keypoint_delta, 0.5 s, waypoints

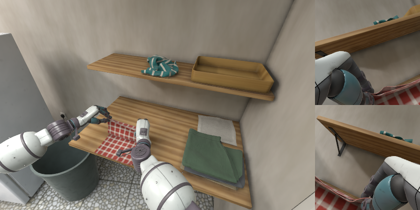R -79 586 614, -10 67 73, 14 -72 68, 0, tips 21 46 154, 29 64 155, 6 63 155. L -286 579 689, 56 66 50, -31 73 -61, 0, tips 21 -46 154, 29 -64 155, 5 -64 155. Base. Camera 1504, 1 57 82, 100 -2 0

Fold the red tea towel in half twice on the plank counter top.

R486517462501504497502497503t502517494i499487495m500496498 L486517462501500499501500499t502480493i499514495m501504498 B500500500
